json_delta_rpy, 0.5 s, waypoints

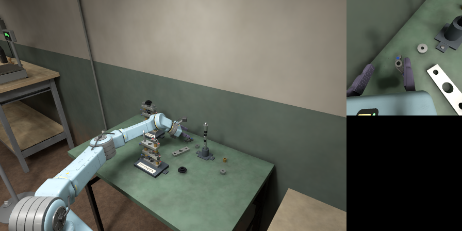R 850 68 52, 60 -55 -58, -68 -74 -1, 69. Base. Camera -26 -592 767, 67 58 -47, 63 -77 -5

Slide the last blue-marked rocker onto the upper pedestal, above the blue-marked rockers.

{"arm": {"position": {"x": 10.5, "y": 0.1, "z": -27.4}, "rotation": {"roll": -0.2, "pitch": -0.5, "yaw": 0.0}, "grip": 0.45}, "base": {"forward": -0.2, "left": 0.0, "turn_left": 0.0}}
